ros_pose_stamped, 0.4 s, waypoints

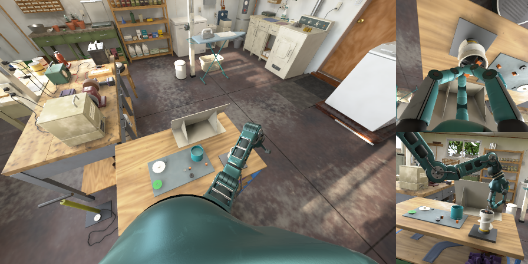R 441 -400 1036, 20 7 -98, 4 100 8, 5, tips 0 -6 151, 10 6 153, -13 8 152. Base. Camera 103 -20 1713, 60 -16 -78, -26 -97 0
pose: {position: {x: 0.4410, y: -0.3999, z: 1.0355}, orientation: {x: 0.023, y: 0.994, z: 0.036, w: 0.100}}
gripper: {position: 0.0053}
thumb: {thumb_x: 0.0000, thumb_y: -0.0061, thumb_z: 0.1511}
index: {index_x: 0.0102, index_y: 0.0059, index_z: 0.1526}
middle: {middle_x: -0.0130, middle_y: 0.0075, middle_z: 0.1520}
base: {forward: 0.0000, left: 0.0000, turn_left: 0.000}

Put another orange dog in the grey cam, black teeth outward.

pose: {position: {x: 0.4415, y: -0.3992, z: 1.0319}, orientation: {x: 0.022, y: 0.994, z: 0.034, w: 0.100}}
gripper: {position: 0.0000}
thumb: {thumb_x: -0.0010, thumb_y: -0.0031, thumb_z: 0.1493}
index: {index_x: -0.0028, index_y: -0.0011, index_z: 0.1446}
middle: {middle_x: -0.0010, middle_y: -0.0025, middle_z: 0.1450}
